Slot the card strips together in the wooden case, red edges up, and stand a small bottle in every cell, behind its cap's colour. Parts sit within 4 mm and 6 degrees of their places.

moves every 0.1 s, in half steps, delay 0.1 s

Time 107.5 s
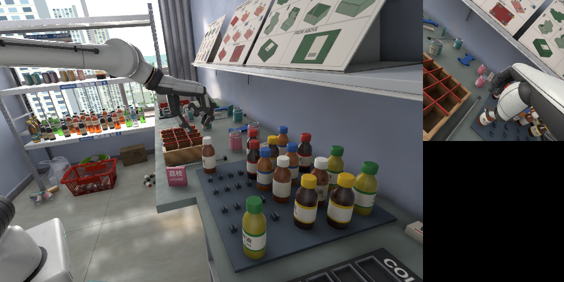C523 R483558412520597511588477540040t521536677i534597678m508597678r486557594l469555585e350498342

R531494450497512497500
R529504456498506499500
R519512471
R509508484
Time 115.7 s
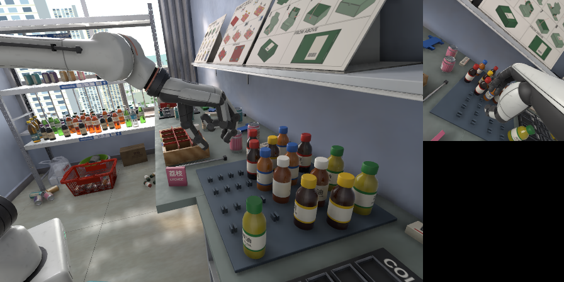C523 R499558370522597507594477524040t521536676i533597678m509597678r486557594l470556584e352499342

R529496397498508499500
R530496396498506499500
R530496396498506499500
R530498396498506499500
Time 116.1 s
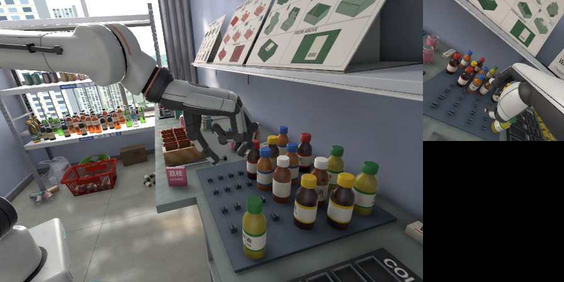C523 R505557348522597506595477520040t521536676i533597678m509597678r486557594l470556584e358499341

R528498401
R523500414
R517508438
R510514461
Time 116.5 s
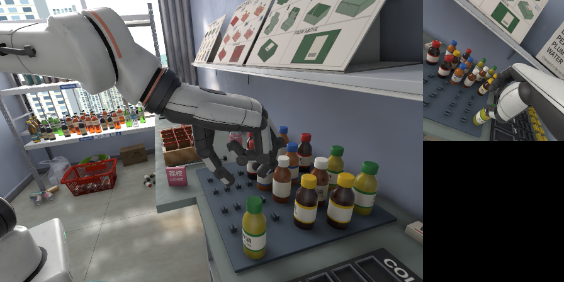C523 R511557327523597505596477518040t521536676i533597678m509597678r486557594l470556584e366500338

R503510482
R500502496499502497500
hold
hold
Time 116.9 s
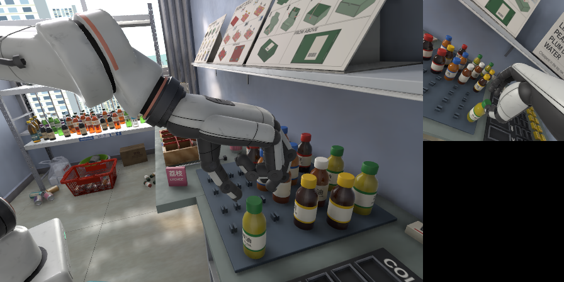C523 R513559324523597505595476518040t521536676i533597678m509597678r486557594l470556584e367500337

hold
hold
hold
R498498504
hold
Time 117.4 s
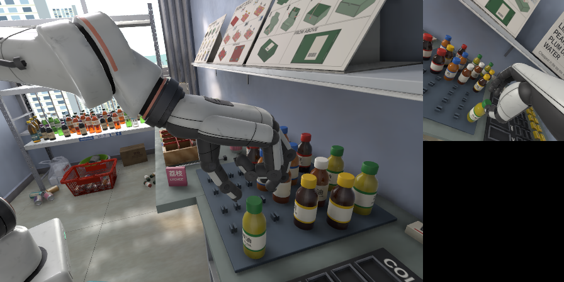C523 R513559324524597505595476517040t521536676i533597678m509597678r486557594l470556584e367500337

hold
hold
R502514496
R503530493
